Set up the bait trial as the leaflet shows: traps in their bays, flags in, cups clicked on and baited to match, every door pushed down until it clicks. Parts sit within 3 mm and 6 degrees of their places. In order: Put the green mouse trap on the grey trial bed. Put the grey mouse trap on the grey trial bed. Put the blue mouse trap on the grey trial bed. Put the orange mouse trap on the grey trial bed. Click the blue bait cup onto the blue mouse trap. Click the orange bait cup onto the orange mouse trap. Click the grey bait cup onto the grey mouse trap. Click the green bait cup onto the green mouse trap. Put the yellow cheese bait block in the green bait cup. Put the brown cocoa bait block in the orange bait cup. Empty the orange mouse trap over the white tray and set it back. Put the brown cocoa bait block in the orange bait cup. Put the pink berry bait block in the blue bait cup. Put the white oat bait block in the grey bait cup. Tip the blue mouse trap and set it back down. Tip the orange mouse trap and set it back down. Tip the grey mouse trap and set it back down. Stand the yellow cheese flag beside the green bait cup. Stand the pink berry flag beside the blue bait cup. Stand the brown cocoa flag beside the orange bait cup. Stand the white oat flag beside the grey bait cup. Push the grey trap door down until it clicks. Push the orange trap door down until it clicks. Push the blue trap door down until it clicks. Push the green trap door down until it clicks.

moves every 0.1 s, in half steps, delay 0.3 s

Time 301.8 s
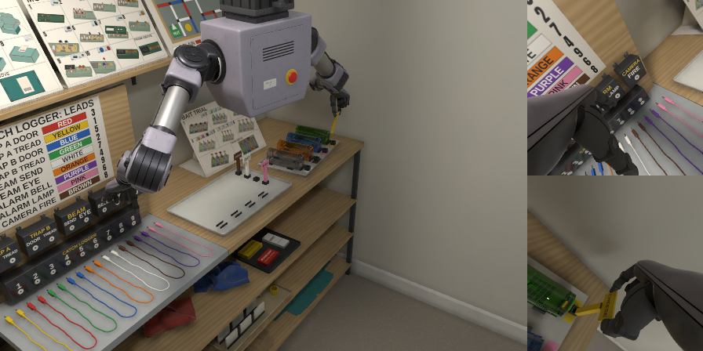C529 R584721802507597477558515580030t515514624i523573626m505545562r488543556l472540551e564647713 L381712591500600500569500427096t515512623i526395624m505394625r484394622l460398603e428632504

hold
hold
hold
hold
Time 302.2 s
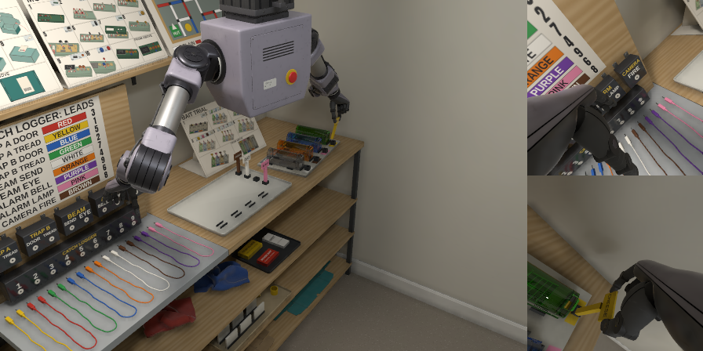C529 R583727803508597477558514580030t515514624i523573626m505545562r488543556l472540551e554650717 L381712591500600500569500427096t515512623i526395624m505394625r484394622l460398603e427632504

hold
R502502498502502500500
R505506497504504501500
R507510497
R506512501
R507512503
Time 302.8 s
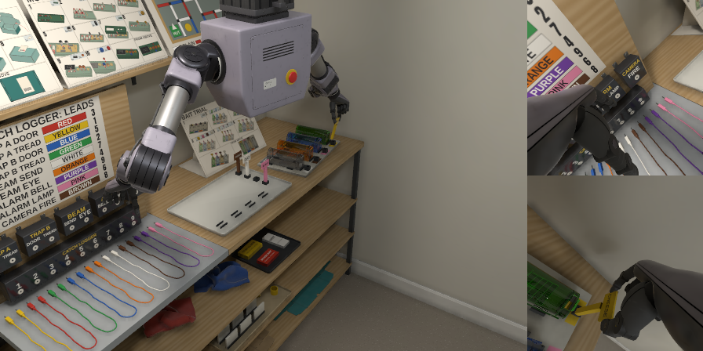C529 R584728802507597478559513580030t515514624i523573626m505545562r488543556l472540551e555650716 L381712591500600500569500427096t515512623i526395624m505394625r484394622l460398603e427632504

R508510502
R493506497504500489500
R475504493507500475500
R464508487508500467500
